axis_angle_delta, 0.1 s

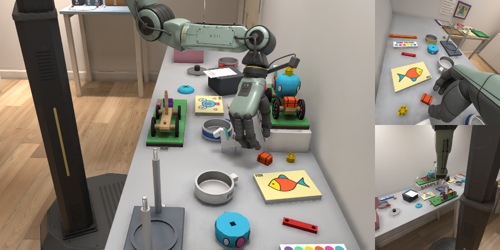R 395 -551 69, 29 -15 -95, -89 -40 -21, 38, tips 20 27 148, 31 84 150, 8 84 150, -13 48 80. Base. Camera -82 -1221 558, 32 81 -49, 93 -37 0

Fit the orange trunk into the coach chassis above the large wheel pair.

position: 0.1 -0.2 -0.3; rotation: -0.39 0.21 0.90 0.1; thumb: 0.0 0.0 0.0; ring: 0.0 0.0 0.0
base: 0.0 0.0 0.0
